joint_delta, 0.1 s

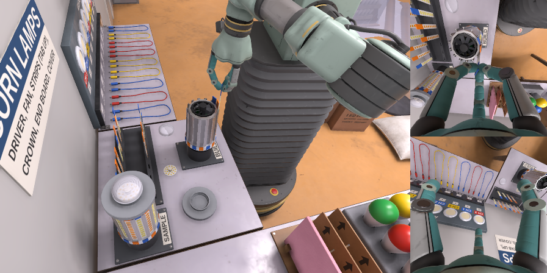R joints 128 4 -102 54 -103 133 92, 521 -22 1239, 0 0 -100, 0 100 0, 142, tips 0 -82 147, 71 41 147, -71 41 147. L joints 130 69 -106 134 -105 114 -111, 329 307 1065, 7 -3 -100, -74 -67 -3, 0, tips 0 7 146, 7 -5 147, -7 -2 145. Torso joints 341. Base. Camera 450 822 1449, -11 -66 -75, -99 9 7

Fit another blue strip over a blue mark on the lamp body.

L435517480537456436547505t500486492i481514486m516507490 B500500500
